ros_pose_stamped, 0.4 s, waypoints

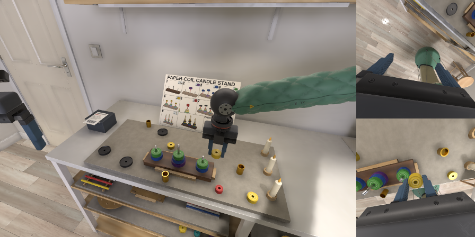R 591 -162 139, -1 0 -100, -34 -94 1, 35. L 447 364 326, 0 0 -100, 0 -100 0, 110. Camera 148 -2 585, 83 -3 -55, -4 -100 0
right_pose: {position: {x: 0.5907, y: -0.1622, z: 0.1385}, orientation: {x: 0.985, y: -0.171, z: -0.002, w: 0.003}}
right_gripper: {position: 0.0348}
left_pose: {position: {x: 0.4468, y: 0.3638, z: 0.3262}, orientation: {x: 1.000, y: 0.000, z: 0.000, w: 0.001}}
left_gripper: {position: 0.1100}

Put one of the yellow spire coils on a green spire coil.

right_pose: {position: {x: 0.6018, y: -0.1163, z: 0.1337}, orientation: {x: 0.985, y: -0.170, z: -0.002, w: 0.000}}
right_gripper: {position: 0.0000}
left_pose: {position: {x: 0.4470, y: 0.3641, z: 0.3262}, orientation: {x: 1.000, y: 0.000, z: 0.000, w: 0.002}}
